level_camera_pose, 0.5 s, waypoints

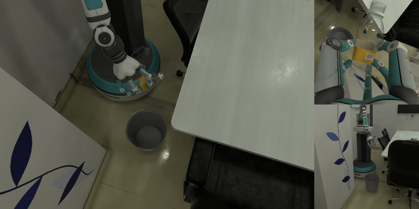R -84 738 393, 39 86 -34, -44 -15 -89, 51, tips 0 -53 146, 41 -12 146, 10 13 142, -13 28 145, -46 -18 147. Camera 1600, -1 92 40, 100 1 0
R479685348539586466456485411051t500500500i500500500m500500500r500500500l500500500

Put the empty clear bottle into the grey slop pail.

R475684348540584463454484413036t500509498i495494499m499498499r496484496l509514497
